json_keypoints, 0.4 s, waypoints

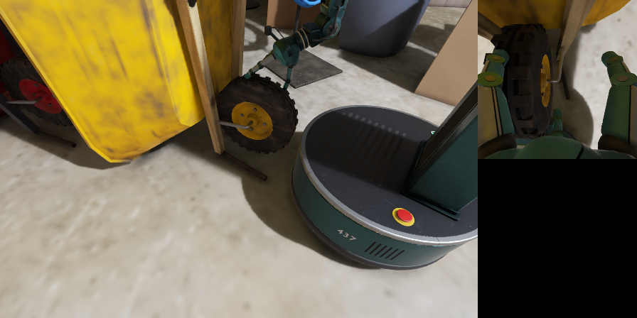R 475 -23 336, 53 15 -83, -23 -92 -32, 148, tips 0 -89 151, 73 42 153, -73 42 153. Camera 54 650 758, 43 -52 -74, -78 -63 -1
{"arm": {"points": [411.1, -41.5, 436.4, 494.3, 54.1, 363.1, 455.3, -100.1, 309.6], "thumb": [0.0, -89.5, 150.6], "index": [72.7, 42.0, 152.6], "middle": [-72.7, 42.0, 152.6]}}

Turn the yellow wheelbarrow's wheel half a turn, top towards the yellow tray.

{"arm": {"points": [420.7, -29.9, 429.1, 505.9, 54.6, 349.1, 461.9, -93.0, 306.1], "thumb": [0.0, -77.2, 154.6]}}
